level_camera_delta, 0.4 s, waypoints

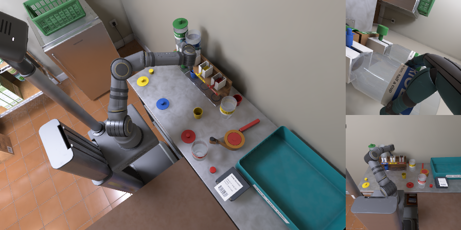R 14 790 829, 57 47 68, -77 1 63, 81, tips 13 -13 102, 17 90 103, 3 91 104. Base. Camera 1082, -11 89 45, 99 12 0

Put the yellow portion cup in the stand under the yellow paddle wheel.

R489491486t500499500i500501500m500501500 B500500500
